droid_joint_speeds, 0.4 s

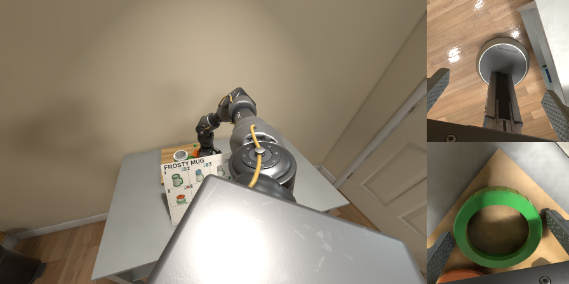R joints 77 72 -125 75 -44 7 -85, 370 -654 45, 0 0 -100, -3 100 0, 110. L joints 137 24 -90 124 -80 46 -165, 362 136 535, 0 0 -100, 0 -100 0, 110. Torso joints 857. Base. Head -67 40. Camera 83 -79 762, 30 -70 -65, -92 -39 0

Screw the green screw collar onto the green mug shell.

[-0.03, -0.02, 0.00, -0.02, 0.02, 0.01, 0.01, 0.31, 0.00, 0.00, 0.00, 0.00, 0.00, 0.00, 0.00, 0.00, 0.000, 0.000, 0.000, 0.000, 0.00, 0.00]
